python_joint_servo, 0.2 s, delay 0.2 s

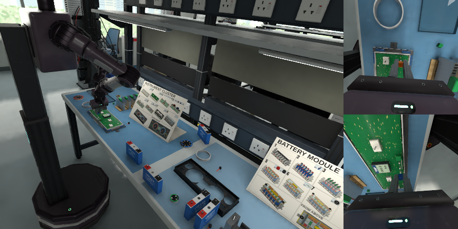R joints 54 33 -112 109 -30 -30 53, 253 13 73, 0 41 -91, -100 0 0, 12. L joints 58 34 -103 100 -71 -35 67, 326 147 70, 0 14 -99, 100 0 0, 12. Torso joints 854. Base. Camera -195 -1204 764, 61 63 -48, 75 -65 9
right.servo_j([0.939, 0.580, -1.957, 1.900, -0.526, -0.519, 0.924])
right.gripper.move(0.012)
left.servo_j([1.008, 0.586, -1.794, 1.748, -1.246, -0.610, 1.161])
left.gripper.move(0.012)
torso.move(0.854)
base.move(0.000, 0.000, 0.000)

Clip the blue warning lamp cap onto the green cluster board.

right.gripper.move(0.007)
left.servo_j([0.971, 0.568, -1.808, 1.673, -1.167, -0.614, 1.098])
left.gripper.move(0.000)
